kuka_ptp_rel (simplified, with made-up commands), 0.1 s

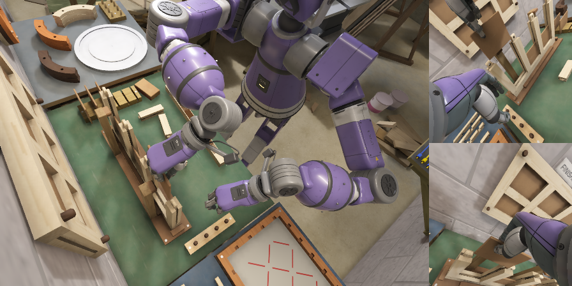R joints 118 2 -93 80 58 -96 96, 558 69 368, 10 -5 -99, 93 -36 11, 0, tips 16 38 124, 16 52 126, 7 45 62, -10 44 56. L joints 57 61 -38 120 66 -69 12, 454 203 253, 0 0 -100, -82 57 0, 45, tips 15 -17 125, 24 -77 126, 6 -77 125, -10 -40 66. Torso joints 496. Base. Camera 689 253 927, -45 -26 -85, -70 70 15

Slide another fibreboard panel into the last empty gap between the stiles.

R: PTP_REL {A1 -0.44, A2 0.05, A3 -0.24, A4 0.11, A5 -0.37, A6 0.23, A7 0.25}
L: GRIP(44.9)
